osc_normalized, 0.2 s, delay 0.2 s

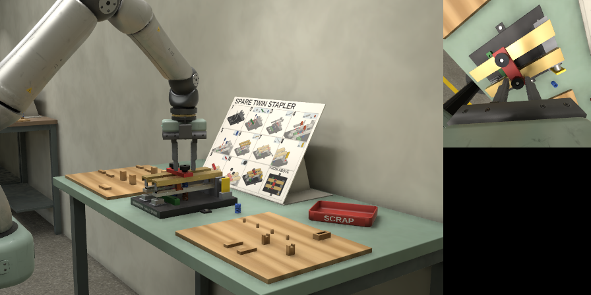R 565 84 113, 0 0 -100, 90 -44 0, 34. Base. Camera -118 -1070 373, 56 81 -16, 82 -57 0

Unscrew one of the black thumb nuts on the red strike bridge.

[0.004, -0.001, 0.000, 0.000, -0.001, -0.712, 0.38, 0.000, 0.000, 0.000]
